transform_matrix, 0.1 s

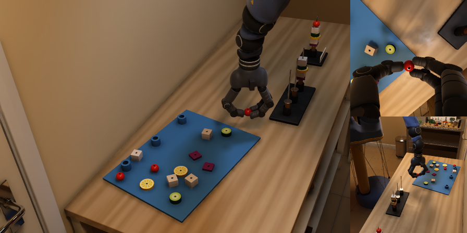R 284 -914 91, 1 -1 -100, -100 3 -1, 14, tips 0 -21 158, 15 17 160, -15 13 160. Base. Camera 545 177 897, -3 -81 -58, -99 9 -8
matrix: -0.027 -1.000 0.008 0.284 -1.000 0.027 -0.007 -0.914 0.007 -0.008 -1.000 0.091; gripper: 0.014; thumb: 0.000 -0.021 0.158; index: 0.015 0.017 0.160; middle: -0.015 0.013 0.160
base: 0.000 0.000 0.000

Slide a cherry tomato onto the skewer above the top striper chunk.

matrix: -0.137 -0.991 0.002 0.256 -0.991 0.137 0.004 -0.940 -0.005 -0.001 -1.000 0.133; gripper: 0.010; thumb: 0.000 -0.020 0.158; index: 0.015 0.015 0.159; middle: -0.015 0.011 0.159
